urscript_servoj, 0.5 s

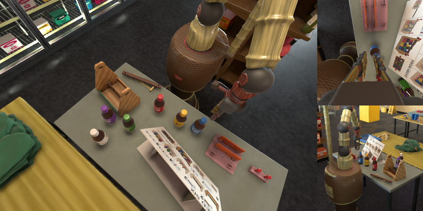R joints -39 6 29 104 0 42 -49, 411 306 219, -1 -1 -100, 100 -3 -1, 22. Torso joints 268. Base. Camera 795 222 812, -39 -22 -89, -60 79 6
servoj([-0.6787, 0.1047, 0.5020, 1.8152, -0.0052, 0.7344, -0.8570])
rq_move(213)
set_torso([0.268])
set_base([0.000, 0.000, 0.0000])

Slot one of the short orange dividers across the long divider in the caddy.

servoj([-0.8502, 0.3041, 0.5009, 1.6325, 0.0135, 0.7127, -0.7228])
set_base([0.000, 0.000, -0.0001])
